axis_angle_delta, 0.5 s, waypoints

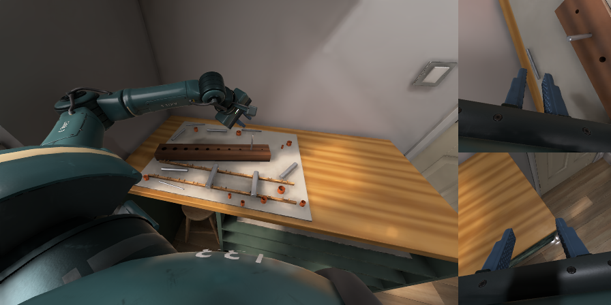R 471 -351 233, 64 0 -77, 0 -100 0, 60. L 535 278 133, 69 -11 -72, -67 27 -69, 24. Base. Head 35 42. Camera 98 47 419, 61 42 -67, 57 -82 0

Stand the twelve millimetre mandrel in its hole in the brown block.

right position: 0.0 0.0 0.0
left position: 5.5 6.4 -2.1; rotation: -0.87 0.41 0.29 44.6
base: 0.0 0.0 0.0
